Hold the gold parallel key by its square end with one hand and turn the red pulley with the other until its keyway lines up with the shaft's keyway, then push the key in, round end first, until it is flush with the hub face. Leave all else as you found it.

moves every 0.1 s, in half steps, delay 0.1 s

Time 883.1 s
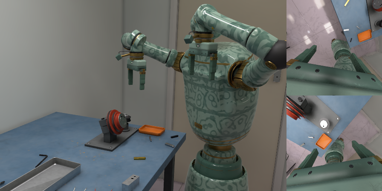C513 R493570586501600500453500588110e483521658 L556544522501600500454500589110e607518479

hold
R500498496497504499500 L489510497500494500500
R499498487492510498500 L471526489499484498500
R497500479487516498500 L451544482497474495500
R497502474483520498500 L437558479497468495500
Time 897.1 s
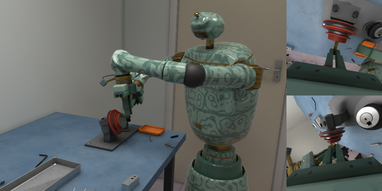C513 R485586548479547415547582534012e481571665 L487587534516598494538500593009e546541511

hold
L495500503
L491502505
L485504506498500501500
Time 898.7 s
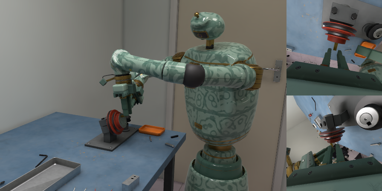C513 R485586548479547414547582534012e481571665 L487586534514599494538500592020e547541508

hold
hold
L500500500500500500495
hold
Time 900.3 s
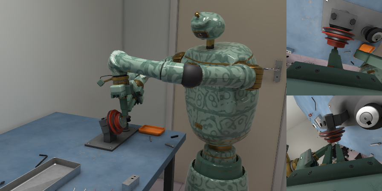C513 R486586548479547415547582534012e481571665 L483588535514599494538500593000e543541515

L486506508
L490504506
hold
hold
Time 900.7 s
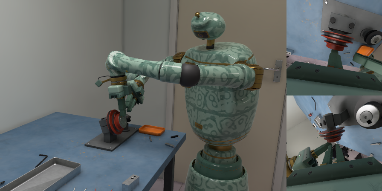C513 R486586547479547415546582534012e481571665 L482588536514599494538500593000e542541517

R500496507 L508496498
R500490512500500500540 L525486490502500503540
R505484516500500500540 L546474483502498503540
R509482516500500500528 L557464479501500502540
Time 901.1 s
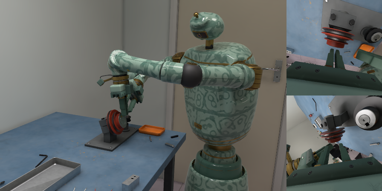C513 R486584550479547415547582534052e481570667 L486586534513599495538500593036e546541509

R508482518 L559460478500500500523
R504482519 L555460480
R505484516 L546468483
R504488511 L534474487
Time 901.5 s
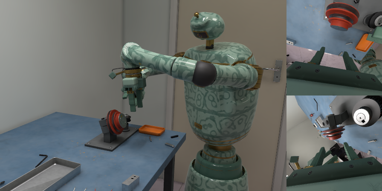C513 R487581554479547415547582534060e481567670 L498578529512599494538501593059e555537499

R501494506 L519486493
hold
hold
hold
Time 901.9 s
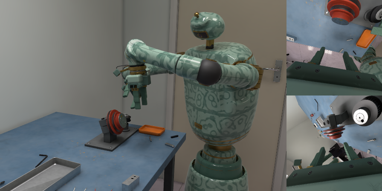C513 R487580554479547415547582534060e481567670 L500576529513599494538500593059e556536497

hold
hold
hold
hold
